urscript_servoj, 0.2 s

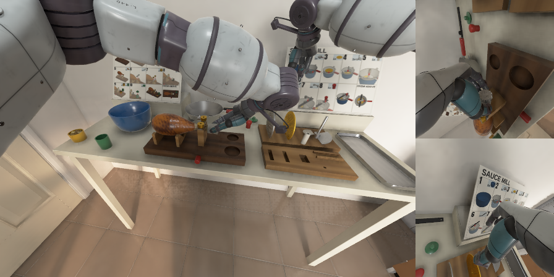R joints 147 45 -94 82 65 -99 81, 889 -369 242, -1 -1 -100, 64 -77 0, 59, tips 21 4 153, 21 112 155, 9 54 93. L joints 151 5 -113 97 76 -103 45, 721 -32 107, -2 85 -53, -92 19 34, 34, tips 22 -32 153, 33 -87 154, 9 -87 154. Torso joints 279. Base. Head 0 36. Camera 265 0 393, 80 0 -59, 0 -100 0
servoj([2.5649, 0.7893, -1.6455, 1.4327, 1.1405, -1.7326, 1.4078]) # right
rq_move(129) # right
set_thumb([0.021, 0.004, 0.153]) # right
set_index([0.021, 0.112, 0.155]) # right
set_middle([0.009, 0.054, 0.093]) # right
servoj([2.6405, 0.0896, -1.9637, 1.6945, 1.3182, -1.8030, 0.7835]) # left
rq_move(181) # left
set_thumb([0.022, -0.032, 0.153]) # left
set_index([0.033, -0.087, 0.154]) # left
set_middle([0.009, -0.087, 0.154]) # left
set_torso([0.279])
set_base([0.000, 0.000, 0.0000])
set_head([-0.0005, 0.6370])

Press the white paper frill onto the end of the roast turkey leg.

set_thumb([0.022, 0.004, 0.153]) # right
set_middle([0.009, 0.054, 0.092]) # right
servoj([2.6413, 0.0904, -1.9634, 1.6962, 1.3177, -1.8025, 0.7840]) # left
rq_move(175) # left
set_thumb([0.022, -0.030, 0.153]) # left
set_index([0.033, -0.089, 0.154]) # left
set_middle([0.009, -0.089, 0.154]) # left
set_head([0.0006, 0.6370])
